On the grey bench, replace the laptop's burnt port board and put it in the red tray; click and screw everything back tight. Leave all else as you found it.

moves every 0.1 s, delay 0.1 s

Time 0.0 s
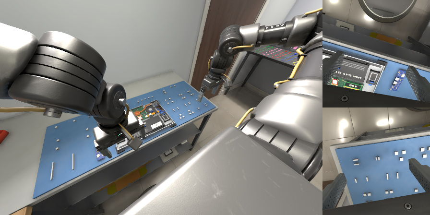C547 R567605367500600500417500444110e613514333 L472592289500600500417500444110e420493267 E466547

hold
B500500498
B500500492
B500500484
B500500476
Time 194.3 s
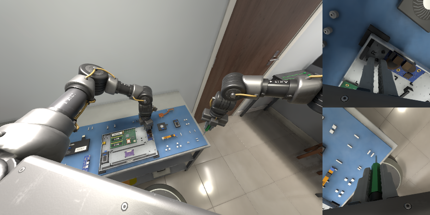C548 R568635331500600500592500462016e615543300 L475667348491599494558500419006e432563344 E514548

L500500500500500500497
hold
hold
L500500500500500500505
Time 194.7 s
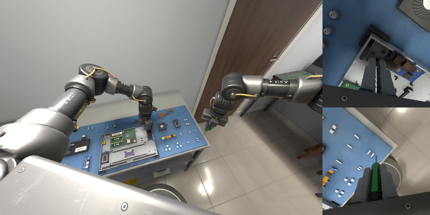C548 R568635331500600500592500462016e615543300 L475667348491599494558500419005e432563344 E514548

hold
hold
hold
hold
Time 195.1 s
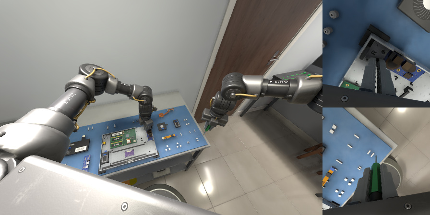C548 R568635331500600500592500462016e615543300 L475667348491599494558500419005e432563344 E514548

hold
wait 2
L500499500
L500498500
L500497500
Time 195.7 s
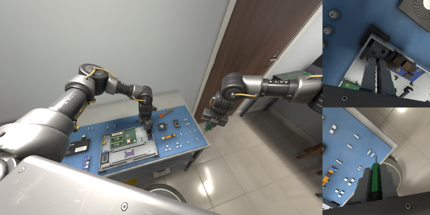C548 R568635331500600500592500462016e615543300 L475667348491599494558500419005e432563344 E514548

L500497500
hold
hold
hold
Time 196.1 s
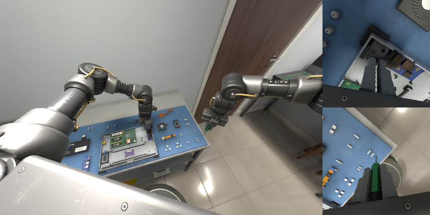C548 R568635331500600500592500462016e615543300 L475666348491599494558500419005e431562344 E514548

hold
L500499499
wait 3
L500495500
L498490502
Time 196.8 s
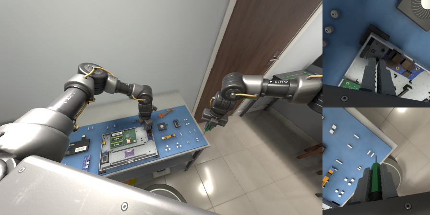C548 R568635331500600500592500462016e615543300 L475666348491599494558500419005e431562344 E514548

L492488511
L484491522
L477495534
L473499539
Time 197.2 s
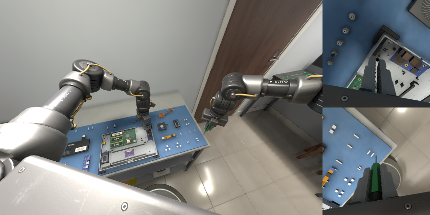C548 R568635331500600500592500462016e615543300 L470661355491599494558500419005e429559344 E514548

L476502535
L482505526500501501500
L490508514
L497510504
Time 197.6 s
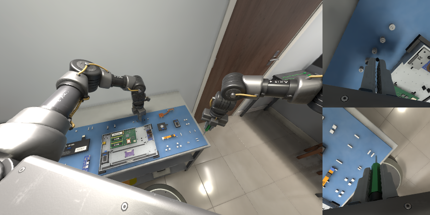C548 R568635331500600500592500462016e615543300 L461663367491599493557500418005e426559343 E514548

L500507501
hold
hold
L500500499
hold
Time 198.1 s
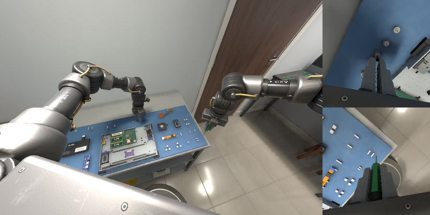C548 R568635331500600500592500462016e615543300 L461665368490599493557500418005e427561344 E514548

hold
L500500500500500500507
L500501500
L500502499
L500503499
L500503499
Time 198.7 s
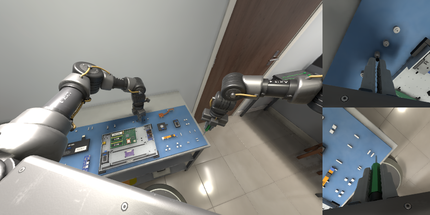C548 R568635331500600500592500462016e615543300 L461666368490599493557500418005e427561344 E514548

L500503500
L499502500
L499502500
L500502500
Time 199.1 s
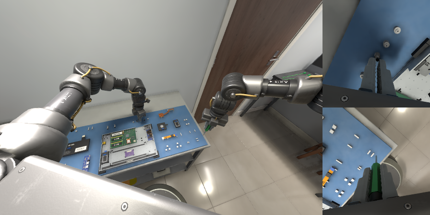C548 R568635331500600500592500462016e615543300 L461667368490599493557500418005e427562343 E514548

L500503500
hold
hold
L500500500
hold
